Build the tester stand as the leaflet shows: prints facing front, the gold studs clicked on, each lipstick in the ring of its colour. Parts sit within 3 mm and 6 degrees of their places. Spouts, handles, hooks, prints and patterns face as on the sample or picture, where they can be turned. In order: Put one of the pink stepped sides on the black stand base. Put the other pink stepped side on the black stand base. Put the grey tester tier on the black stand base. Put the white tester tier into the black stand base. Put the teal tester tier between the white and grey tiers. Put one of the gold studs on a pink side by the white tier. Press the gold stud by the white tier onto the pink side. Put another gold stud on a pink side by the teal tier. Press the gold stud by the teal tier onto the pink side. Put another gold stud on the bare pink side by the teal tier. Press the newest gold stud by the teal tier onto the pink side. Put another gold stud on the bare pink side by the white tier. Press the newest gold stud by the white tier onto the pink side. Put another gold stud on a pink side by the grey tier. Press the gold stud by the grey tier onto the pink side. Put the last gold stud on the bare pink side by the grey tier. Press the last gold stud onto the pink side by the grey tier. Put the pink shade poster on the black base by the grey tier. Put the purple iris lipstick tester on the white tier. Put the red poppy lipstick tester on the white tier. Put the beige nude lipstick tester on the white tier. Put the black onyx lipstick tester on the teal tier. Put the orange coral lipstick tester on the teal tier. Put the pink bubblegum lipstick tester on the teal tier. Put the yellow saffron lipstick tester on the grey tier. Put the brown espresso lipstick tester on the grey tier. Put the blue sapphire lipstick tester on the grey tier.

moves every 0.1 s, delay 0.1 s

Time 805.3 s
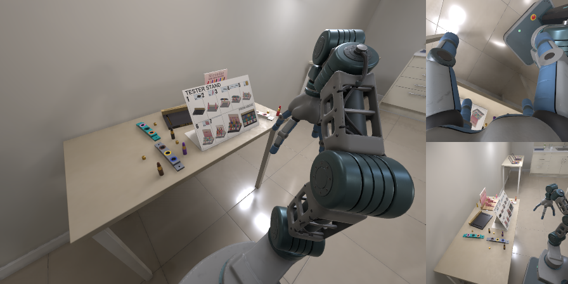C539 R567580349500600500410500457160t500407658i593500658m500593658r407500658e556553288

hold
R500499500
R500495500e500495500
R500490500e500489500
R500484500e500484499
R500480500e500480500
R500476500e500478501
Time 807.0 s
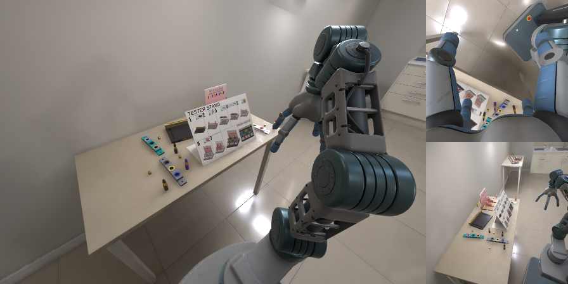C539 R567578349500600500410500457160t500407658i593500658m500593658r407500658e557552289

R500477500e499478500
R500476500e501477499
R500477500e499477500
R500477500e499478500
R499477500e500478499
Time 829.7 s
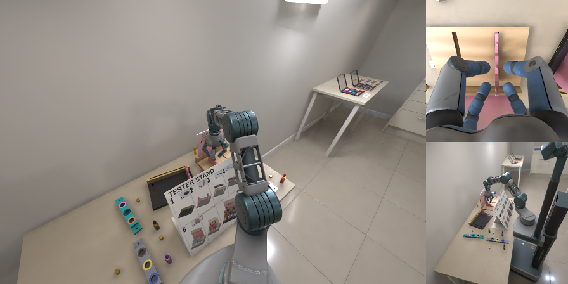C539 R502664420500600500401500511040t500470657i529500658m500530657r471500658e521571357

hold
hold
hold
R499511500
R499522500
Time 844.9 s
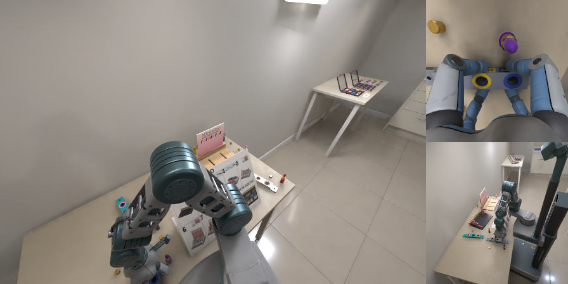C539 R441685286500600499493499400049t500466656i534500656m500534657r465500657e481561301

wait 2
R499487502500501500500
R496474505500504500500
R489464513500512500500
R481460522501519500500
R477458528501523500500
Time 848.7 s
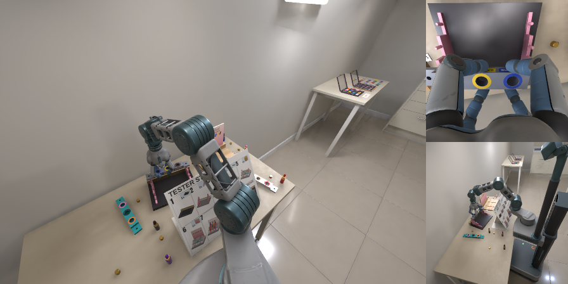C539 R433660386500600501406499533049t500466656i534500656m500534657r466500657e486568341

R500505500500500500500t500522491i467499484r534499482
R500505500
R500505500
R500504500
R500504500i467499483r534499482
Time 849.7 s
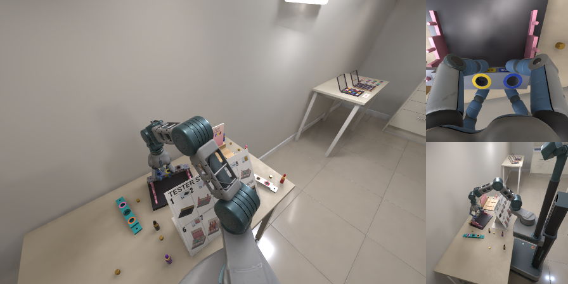C539 R433665386499600502406499533049t500466656i534500656m500534657r466500657e484570342

R500499500i467499484r534499482
Ri467499484r534499482
Ri467499483r534499482
Ri467499483r534499482
Ri467499483r534499482
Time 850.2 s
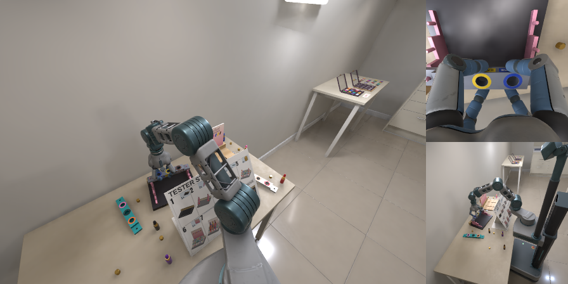C539 R433665386499600501406499533049t500466656i534500656m500534657r466500657e484570343

Ri467498483r534499482
R500500499t500514495i479499492m500478491r522499491
Rt500502499i496500499m500496499r504500499
R500499500t500498500i502500500m500502500r498500500
Rt500496500i504500500m500504500r497500500
R500494500500501500500t500492500i508500500m500508500r492500500
R500482500500504500500t500489500i511500500m500511500r490500500
R501470500500510500500t500491501i510500501r491500500
R505463502500520500500t500496501i504500501m500505500r495500500
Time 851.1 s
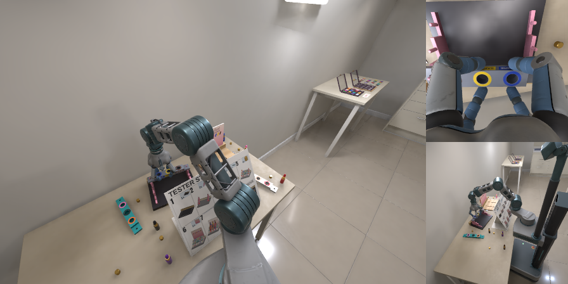C539 R433660386499600501407499537069t500455657i544500657m500544657r456500657e486568341

R512466505500527500500m500501500r499500500
R523481509500531500500
R533496513499532500500
R538504516499532500500
R539506516500531501500
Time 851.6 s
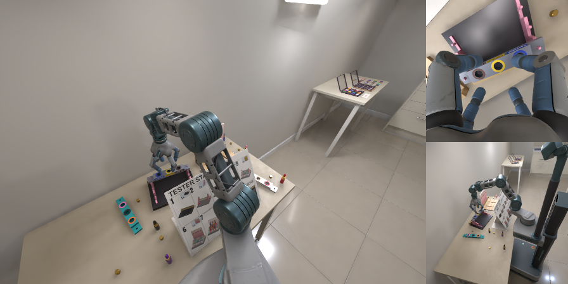C539 R444650390500600501437499578074t500453658i546500658m500547657r454500657e494563340

R539506516500531501500
R539506516500532500500
R539506516499532500500
R539506516499532500500
R540506516500531500500
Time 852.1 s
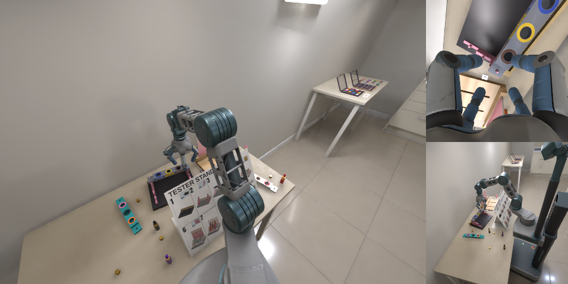C539 R464653398499600501490499599074t500453658i546500658m500547657r454500657e504562342

R539506516500531500500
R539506516500531500500
R539506516500532500500
R539506515500532500500e518503508
R539506515500531500500
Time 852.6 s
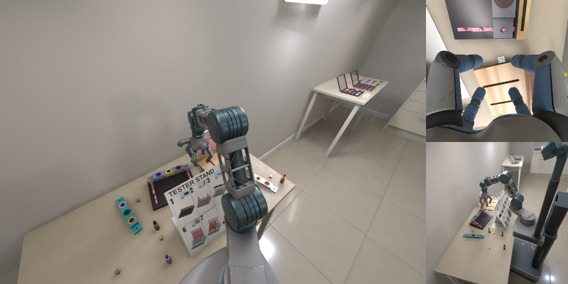C539 R485656407500600501546499589074t500453658i546500658m500547657r454500657e512562346

R539506516500531500500
R538506516500531500500
R538506516500532500500
R540505516500532500500
R539506516500531500500
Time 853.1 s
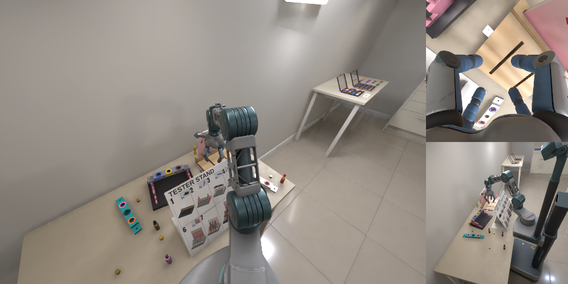C539 R503659414500600501584500555074t500453658i546500658m500547657r454500657e519564350

R538506516500531500500
R539506516500531500500
R539506514500532500500
R538506508500532500500
R536505499500531500500
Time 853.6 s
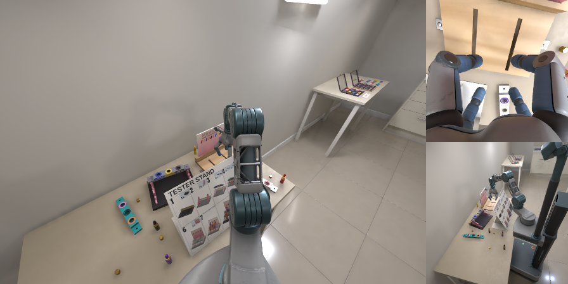C539 R525662423499600500600501494074t500453658i546500658m500547657r454500657e528568357

R533504488500531499500
R531505478500531499500
R530504473500531500500
R531504471500532500500e516488481
R531504471500532500500
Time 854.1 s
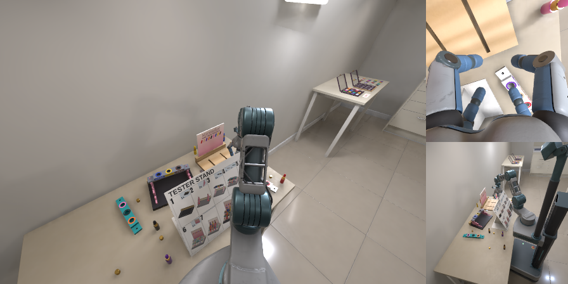C539 R541665415500600500584500446074t500453658i546500658m500547657r454500657e534565352

R530504470500531500500
R530504470500531500500
R530504471499531499500
R530504472499531500500
R526506475499527500500
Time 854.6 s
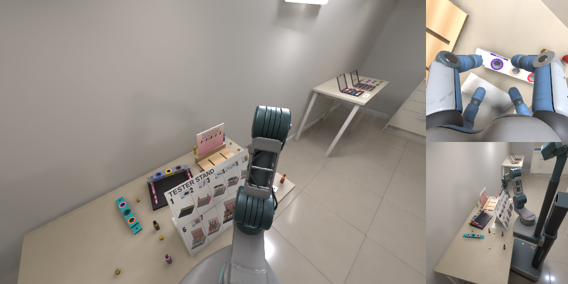C539 R557667400500600501541501409074t500453658i546500658m500547657r454500657e540560343

R518511482500520500500
R510514490500512499500
R503513496
R501509499
hold
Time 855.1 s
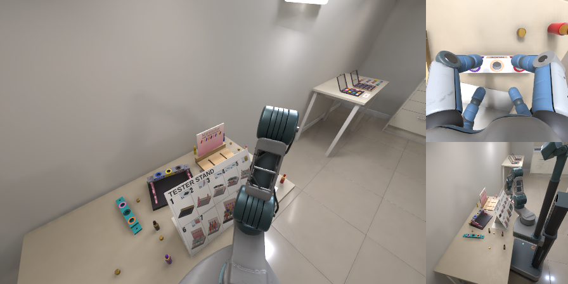C539 R565673392500600500511500401074t500453658i546500658m500547657r454500657e544560342

R500501500
hold
hold
R500508501
R501517502499500501500
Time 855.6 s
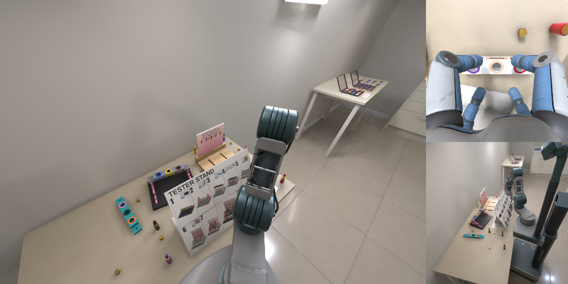C539 R565674392500600500511500401074t500453658i546500658m500547657r454500657e544561343

R501521502
R501519501500500500500
R500516500
R500513500
R500508500
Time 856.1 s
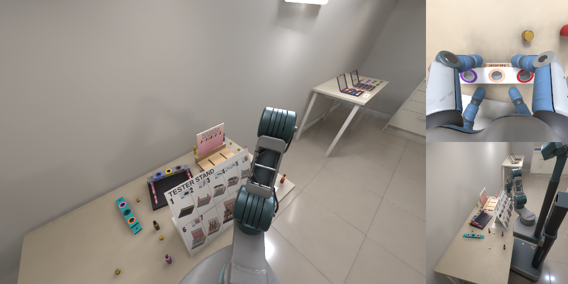C539 R566683393500600499511500401074t500453658i546500658m500547657r454500657e547564348

hold
hold
hold
hold
R500501500
R500502500
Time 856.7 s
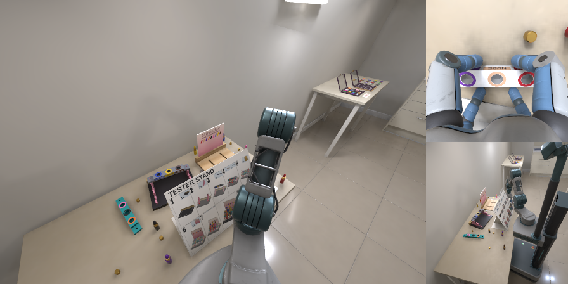C539 R566685393500600500511500401074t500453658i546500658m500547657r454500657e547565349

R500503500
R500504500
R500504500
R500504500
R500500500
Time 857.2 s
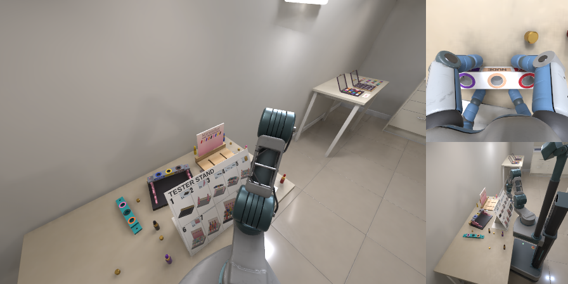C539 R566686393500600500511500401074t500454657i546500657m500547657r454500657e547566350

hold
hold
hold
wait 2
R500499501
R501498501
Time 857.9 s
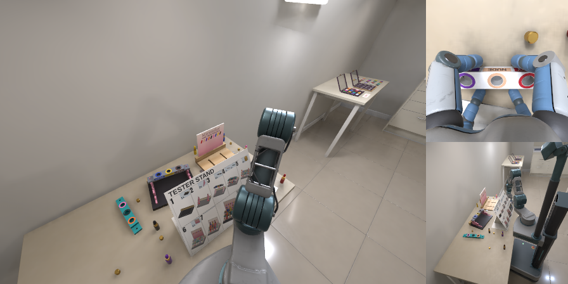C539 R566686393500600500511500401074t500453658i546500658m500547657r454500657e547566350

hold
hold
hold
Rt500506500i494500500m500495500r505500500
Rt500512500i488500500m500489500r511500500
Rt500512500i488500500m500489500r511500500
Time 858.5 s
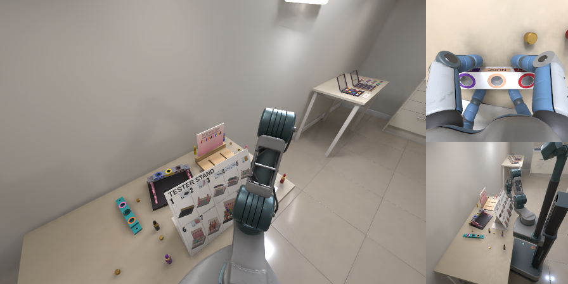C539 R566685393500600500511500401069t500456658i544500658m500545657r456500657e547565350

Rt500512500i488500500m500489500r511500500
Rt500501500i495500500m500494500r502500500
Rt500509497i487500495m500487496r513500496
Rt500518491i473500487m500473488r527500488
Rt500526488i463500480m500463481r538500481
Rt500524489
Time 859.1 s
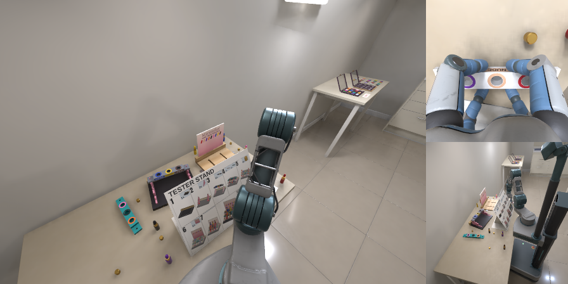C539 R566685393500600500511500401050t500467657i534500657m500536657r464500657e547566350

Rr536500482
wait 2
R498488501500497500500
R494479504500493500500
R483479513500484500500
R473486521500475500500
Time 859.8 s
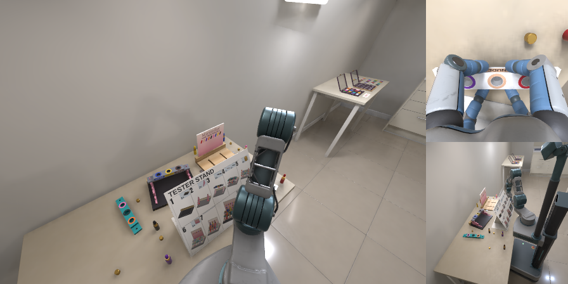C539 R564680394500600500518500402049t500467656i533500657m500535657r465500657e544563348

R467491526500470500500
R466492526500469500500
R467491526500469500500
R466491527500469500500
R466491527500469501500
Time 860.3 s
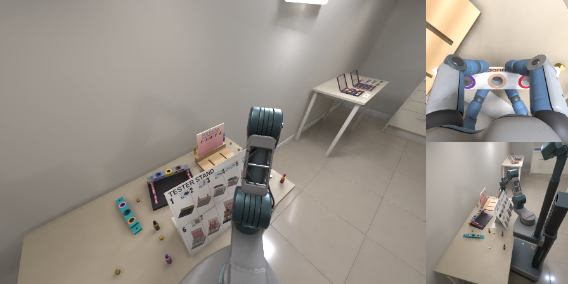C539 R547675407500600499566499425049t500467656i533500657m500535657r465500657e535565353

R466491526501469501500
R466491522501469500500
R466490516500469500500
R466489505500469500500
R466488494500469500500
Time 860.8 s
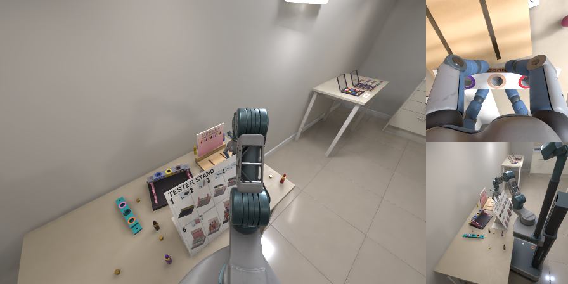C539 R530670418500600499596500473049t500467656i533500657m500535657r465500657e527568356

R465488484500469500500
R465488479500469501500
R465488477500469501500t500522490m499464481
R465487477500469500500e491489480
R465487477500469500500
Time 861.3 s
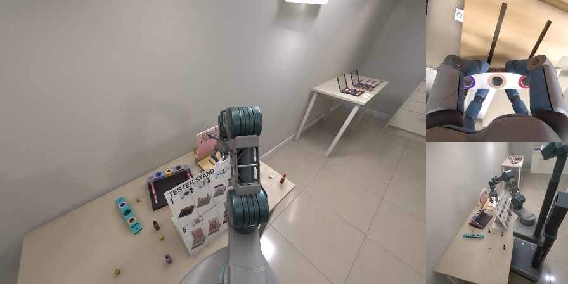C539 R511664409500600500596500529049t500467656i533500657m500535657r465500657e520561347

R466488477499469500500
R465488477499469500500m499464481
R464488477500469500500m499464481
R465487477500469500500m499464481
R466487477499469500500i466501482m499464481
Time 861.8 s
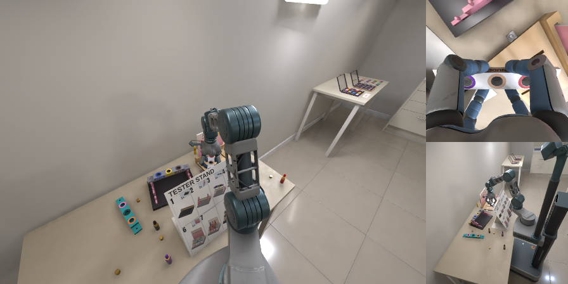C539 R495659398501600500569499572049t500467656i533500657m500535657r465500657e516558339

R465487477499469500500m499464481
R465488477500469501500m499464481
R465488477500469500500i466501482m498464481
R465488478499469500500i466501482m498464481
R464487478499469500500i466501482m498464481
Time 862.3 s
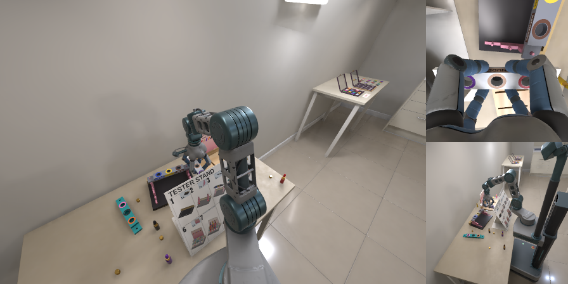C539 R474652385501600501513499599049t500467656i533500657m500535657r465500657e510555330

R465487477500469500500i466501482m498464481
R466487477500469500500i466501482m498464481
R465489478500469500500i466501482m498464481
R468493480499470500500t500521491i466501482m498464481r536501481
R472498482499471500500i466501482m498464481r536501481
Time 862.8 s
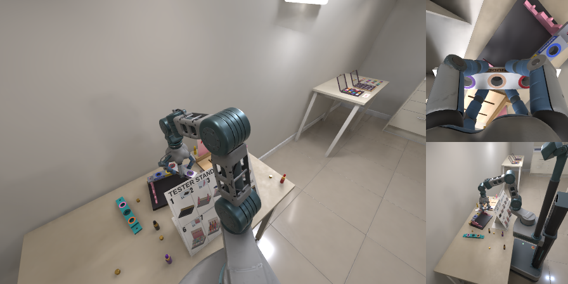C539 R456646374501600501458500591049t500467656i533500657m500535657r465500657e504555326

R481507487500474501500i466501482m498464481r536501481
R489516493500477501500i466501482m498464481r536501482
R496525497500478500500i466501482m498464481r536501482
R498530499500478500500i466501482m498464481r536501482
R500533500500479500500i466501482m498464481r536501482
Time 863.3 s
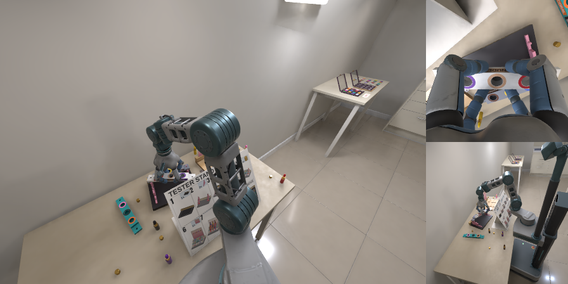C539 R449652369500600500425500566049t500467656i533500657m500535657r465500657e500556328

R500533500500479500500i466501482m498464481r536501482
R500530500500481500500i466501482m498464481r536501482
R500525500500484501500i466501482m498464481r536501482
R501517500500491501500i466501482m498464481r536501482
R501510500i466501482m498464481r536501482
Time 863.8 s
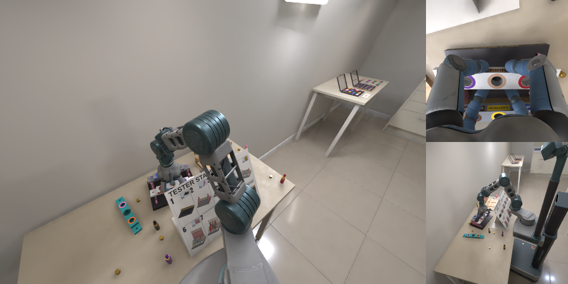C539 R449669369500600500406500534049t500467656i533500657m500535657r465500657e495561333

R500505499i466501482m498464481r536501482
R500501500500500500500i466501482m498464481r536501482
Ri466501482m498464481r536501482
R500499500i466501482m498464480r536501481
Ri466501482m498464480r536501481
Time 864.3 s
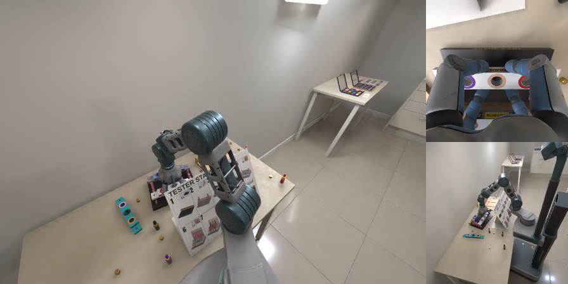C539 R449671369500600500406500533049t500467656i533500657m500535657r465500657e494561334

R500501500i466501482m498464480r536501481
R500503500501500500500i466501482m498464481r536501481
R500505500i466501482m497464481r536501481
R500505500501500501500i466501482m497464481r536501481
R500505500i466501482m497464481r536501481
R500505500i466501482m497464481r536501481
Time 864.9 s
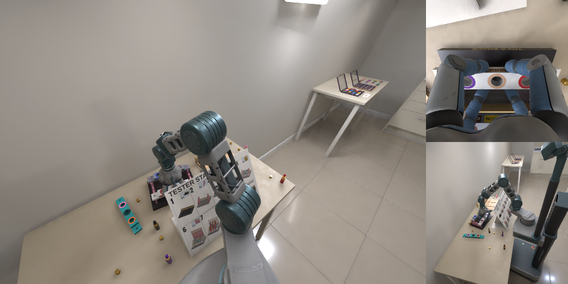C539 R449673369499600501406499533049t500467656i533500657m500535657r465500657e493561334

R500505500i466501482m497464481r536501481
R500504500i466501482m497464481r536501481
R500504500i466501482m497464481r536501481
R500505500i466501482m497464480r536501481
R500505500i466501482m497464480r536501481
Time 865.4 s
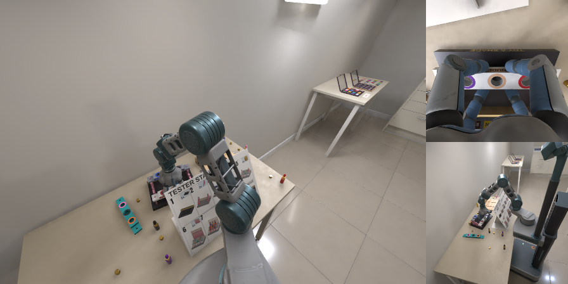C539 R449676369499600501406499533049t500467656i533500657m500535657r465500657e492562335

R500505500i466501482m497464480r536501481
R500504500i466501482m497464480r536501481
R500504500i466501482m497464480r536501481
R500504500i466501482m497464480r536501481
R500505500i466501482m497464480r536501481
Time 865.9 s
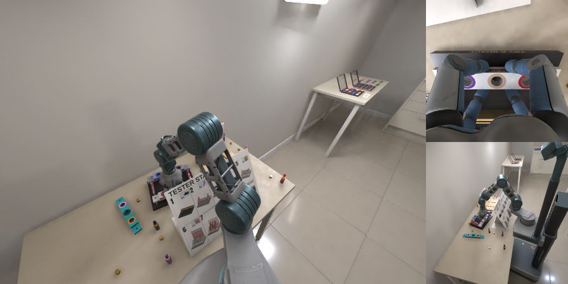C539 R449679369499600501406499533049t500467656i533500657m500535657r465500657e491563336

R500499500i466501482m497464480r536501481
Ri466501482m497464480r536501481
R500500500i466501482m497464480r536501481
Ri466501482m497464480r536501481
Ri466501482m497464480r536501481
Ri466501482m497464480r536501481
Rt500519493i469501485m497467483r533501484
Rt500509497i485500494m499484494r516500494
Rt500499500i501500500m500501500r499500500
R500499500t500497500i503500500m500502500r497500500
R500498500t500496500i504500500m500504500r496500500
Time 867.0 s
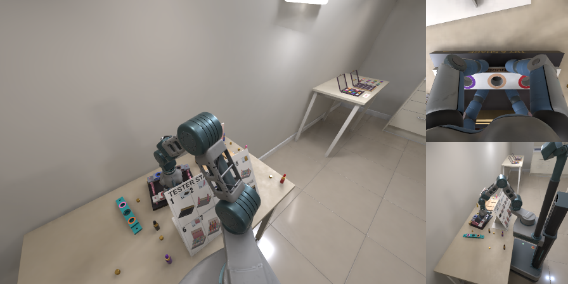C539 R449679369499600501406499533052t500465657i535500657m500537657r463500657e491563336

R500493500t500489500i511500500m500510500r490500500
R500486500t500488500i512500500m500511500r489500500
R500487500t500491500i509500500m500508500r492500500
Rt500497500i504500500m500502500r498500500
R500499500
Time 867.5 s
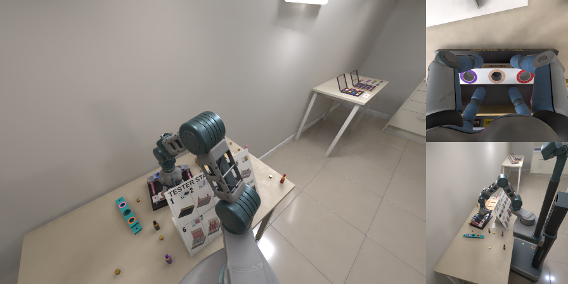C539 R449674369499600501406498533076t500453657i547500657m500548657r452500657e493562335

Ri499500500
hold
R499497499500499500500t500495500i505500500m500506500r495500500
R494488497500495500500
R485479492500490500500
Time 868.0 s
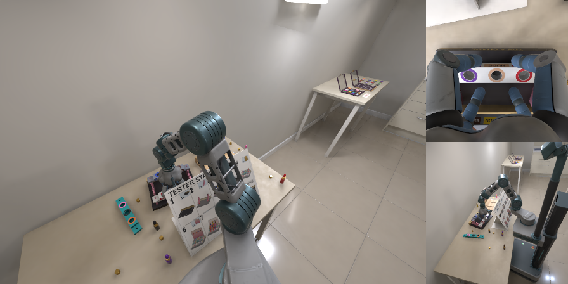C539 R448672368499600501405499530081t500450657i550500657m500550657r450500657e493561333

R471474486500482499500i503500500
R460473481500476499500
R455473478500474499500
R454476478500473500500
R452485477500471500500
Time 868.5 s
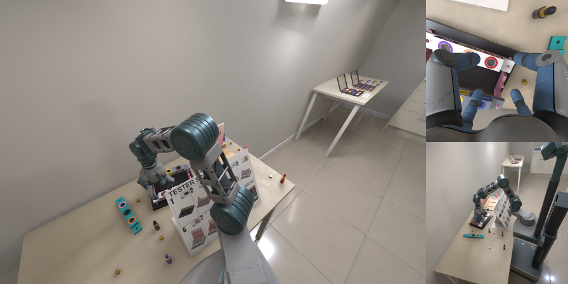C539 R428658359499600501400499490085t500448657i552500657m500552657r448500657e486560328

R451497476500471500500
R451509476500472500500
R452518477500473500500
R454522478500473500500
R459523480500476500500
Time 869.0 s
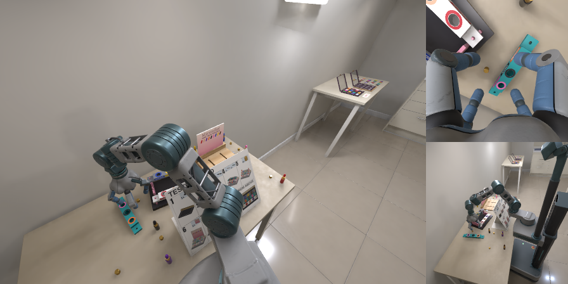C539 R403663346500600500418500442085t500448657i552500657m500552657r448500657e466568325

R471522486500483501500
R484520493500490501500
R494515498
R499510499
hold
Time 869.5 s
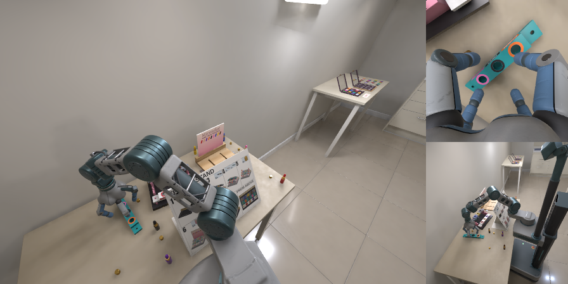C539 R395672342500600500430500429085t500448657i552500657m500552657r448500657e457574323

hold
hold
hold
R501510500
R502519500
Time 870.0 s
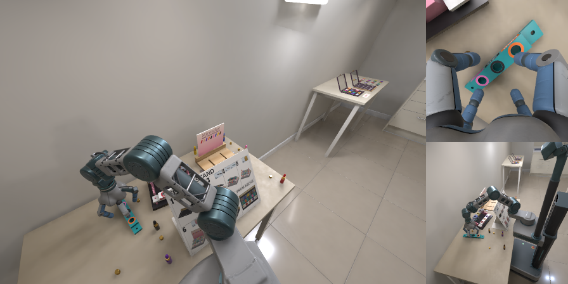C539 R395674342500600500429500429085t500448657i552500657m500552657r448500657e457575324

R502524500
R501523500
R500518500500499500500
R500512500
R500506500
